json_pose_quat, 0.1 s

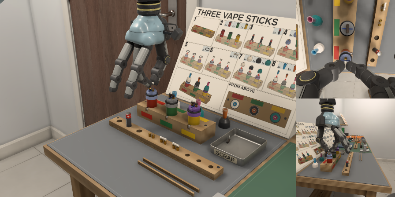R 661 282 119, 0 1 -100, -99 -11 0, 1, tips 0 -14 176, 30 106 171, 0 10 178, -30 106 170. Camera 145 -393 448, 54 73 -42, 79 -61 -3
{"arm": {"position": [0.661, 0.282, 0.119], "rotation": [0.003, -0.747, 0.665, 0.002], "gripper": 0.001, "thumb": [0.000, -0.014, 0.176], "index": [0.030, 0.106, 0.171], "middle": [0.000, 0.010, 0.178], "ring": [-0.030, 0.106, 0.170]}}

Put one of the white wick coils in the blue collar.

{"arm": {"position": [0.660, 0.282, 0.117], "rotation": [0.003, -0.746, 0.665, 0.001], "gripper": 0.000, "thumb": [0.000, -0.008, 0.174], "index": [0.030, 0.106, 0.170], "middle": [0.000, 0.004, 0.176]}}
